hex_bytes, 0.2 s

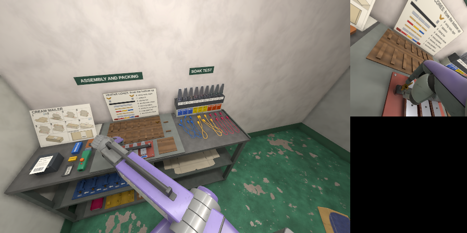R -413 730 551, 0 100 1, 12 -1 99, 0, tips 13 34 123, 16 63 122, 7 33 71, -8 29 65, -18 31 57. Base. Camera 1618, 0 62 78, 100 0 0

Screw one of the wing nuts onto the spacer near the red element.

80F7E17E1800800800FEE8077F07F87FF8128018008008008018007E9800800800800800800
